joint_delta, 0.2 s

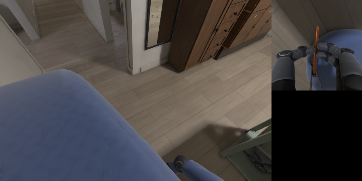R joints 49 12 -123 99 -52 -46 -62, 296 46 245, 0 1 -100, -58 -81 -1, 3, tips 0 -16 160, 15 10 161, -15 10 160. Torso joints 558. Base. Head 62 52. Camera 90 64 1366, 29 54 -79, 88 -47 0

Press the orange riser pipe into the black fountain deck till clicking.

R506523512521513496518497t500518487i500484491m500487491 B500500500 E500500
